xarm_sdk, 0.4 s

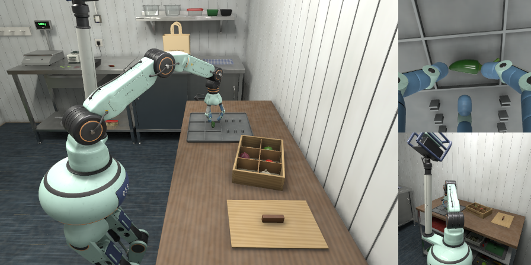R 470 457 61, 0 -1 -100, 59 81 0, 45, tips 0 -30 146, 26 15 146, -26 15 146. Base. Camera 410 -804 673, -1 87 -49, 100 1 -1
arm.set_servo_cartesian([469.6, 457.2, 61.2, -179.8, 0.5, 143.8])
arm.set_gripper_position(267)
arm.move_thumb(0.0, -30.0, 146.5)
arm.move_index(26.3, 15.3, 146.4)
arm.move_middle(-26.5, 15.4, 146.3)
base.move(0.0, 0.0, 0.0)

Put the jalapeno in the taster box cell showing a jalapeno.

arm.set_servo_cartesian([470.5, 458.1, 46.6, -179.8, 0.4, 138.0])
arm.set_gripper_position(312)
arm.move_thumb(0.0, -34.0, 146.5)
arm.move_index(29.3, 17.3, 146.4)
arm.move_middle(-29.5, 17.4, 146.2)
base.move(0.0, 0.1, 0.0)
